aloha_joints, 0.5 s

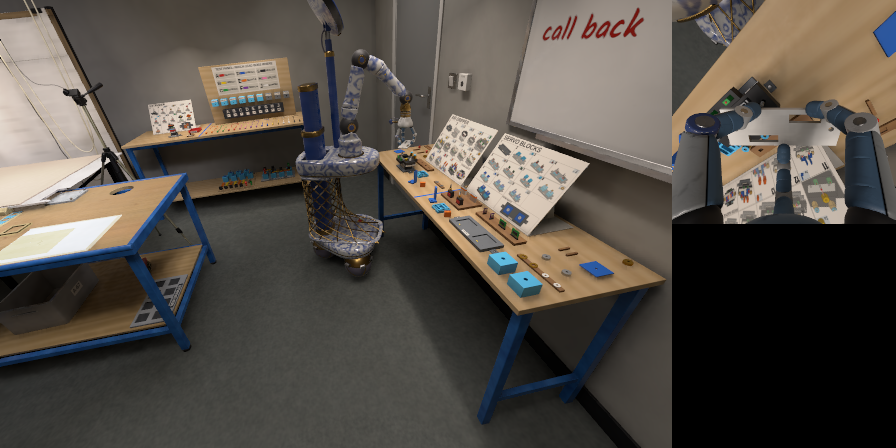R joints -28 8 -10 128 3 43 -26, 376 114 858, 1 1 -100, 73 68 1, 62, tips 0 -38 147, 33 17 146, -36 21 147. Torso joints 430. Base. Camera 429 -1674 1392, -25 81 -53, 97 24 -9
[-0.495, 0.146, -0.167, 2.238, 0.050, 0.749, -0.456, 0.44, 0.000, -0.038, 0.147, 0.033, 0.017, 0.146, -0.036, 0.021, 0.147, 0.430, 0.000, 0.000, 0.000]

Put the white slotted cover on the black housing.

[-0.254, 0.157, -0.199, 2.300, 0.051, 0.687, -1.388, 0.33, 0.000, -0.036, 0.146, 0.030, 0.018, 0.146, -0.030, 0.017, 0.146, 0.430, 0.000, 0.000, 0.000]
